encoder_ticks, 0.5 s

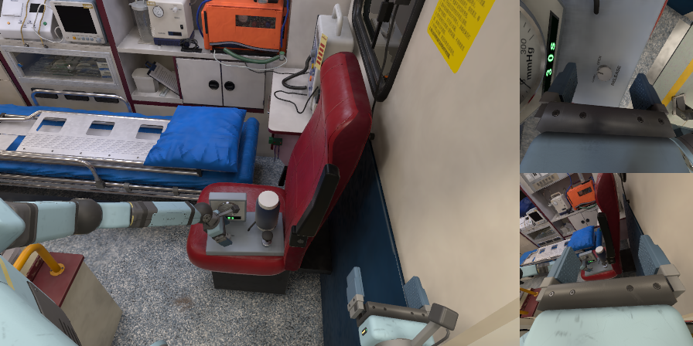R joints 16 20 -11 126 -127 51 -8, 567 -172 677, 71 70 -7, 69 -71 -12, 94. L joints 25 30 -47 51 -118 34 -30, 618 394 91, 39 -23 -89, -51 -86 -1, 85. Torso joints 355. Camera 239 -200 1205, 46 50 -73, 76 -65 3
2233,2277,1928,3483,599,2626,1962,94,2334,2395,1517,2630,707,2431,1704,85,355

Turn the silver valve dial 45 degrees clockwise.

2233,2277,1928,3482,598,2626,1962,94,2268,2504,1523,2869,604,2490,1890,94,355
